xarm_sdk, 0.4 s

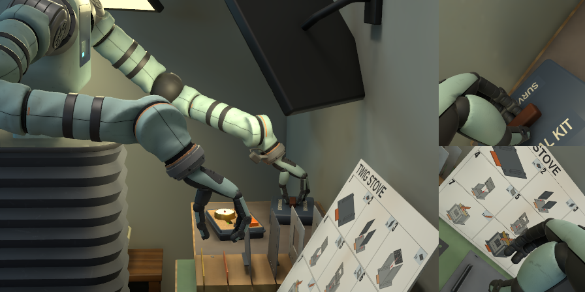R 350 -565 187, 0 0 -100, 100 -9 0, 33, tips 12 17 104, 18 62 105, 3 62 105. L 574 101 39, 0 0 -100, -99 15 0, 13, tips 13 -26 105, 18 -50 106, 3 -51 106. Camera 286 -1657 568, 6 98 -21, 100 -5 1
right.set_servo_cartesian([349.5, -565.1, 187.4, 180.0, -0.1, 84.9])
right.set_gripper_position(345)
right.move_thumb(12.2, 16.7, 104.3)
right.move_index(17.5, 62.1, 105.3)
right.move_middle(3.0, 62.0, 105.0)
left.set_servo_cartesian([574.1, 101.3, 39.3, -179.8, 0.0, -98.5])
left.set_gripper_position(132)
left.move_thumb(12.6, -25.5, 104.8)
left.move_index(17.9, -50.1, 105.9)
left.move_middle(3.4, -51.2, 105.6)

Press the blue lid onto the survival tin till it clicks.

right.set_servo_cartesian([349.8, -565.1, 187.4, 180.0, -0.1, 84.9])
right.set_gripper_position(347)
right.move_thumb(12.3, 16.8, 104.3)
right.move_index(17.6, 62.6, 105.4)
right.move_middle(3.0, 62.0, 104.9)
left.set_servo_cartesian([569.4, 98.7, 64.5, -180.2, -0.2, -97.3])
left.set_gripper_position(0)
left.move_thumb(13.9, -39.9, 100.2)
left.move_index(16.7, -40.2, 102.6)
left.move_middle(3.4, -46.7, 103.5)
